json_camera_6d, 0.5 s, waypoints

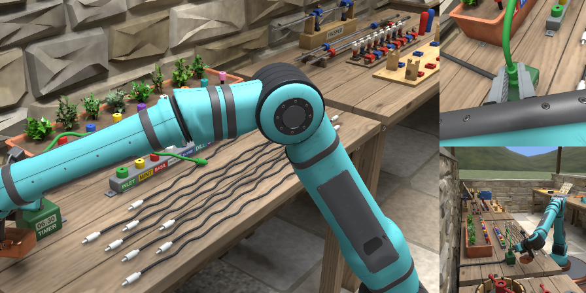R -395 101 1160, 7 4 100, 100 4 -7, 16. Camera 1527, 1 -89 -46
{"arm": {"position": [-0.395, 0.101, 1.160], "rotation": [0.047, -0.998, 0.036, 0.997, 0.045, -0.069], "gripper": 0.016}}

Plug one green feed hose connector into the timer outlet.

{"arm": {"position": [-0.395, 0.099, 1.158], "rotation": [0.046, -0.999, 0.027, 0.997, 0.044, -0.069], "gripper": 0.031}}
